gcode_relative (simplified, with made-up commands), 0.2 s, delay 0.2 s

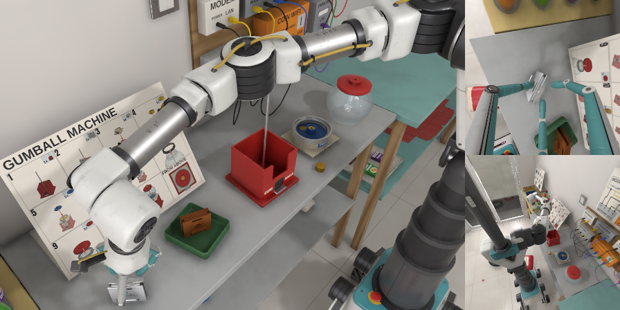R 710 -411 68, 1 -30 -96, -70 -68 21, 43, tips 0 -28 200, 24 14 200, -24 14 199. Base. Camera 869 36 802, -54 -50 -68, -69 73 0

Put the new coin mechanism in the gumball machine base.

G91 G1 X0.0 Y0.0 Z0.0 A0.0 B0.0 C0.0 S43.5
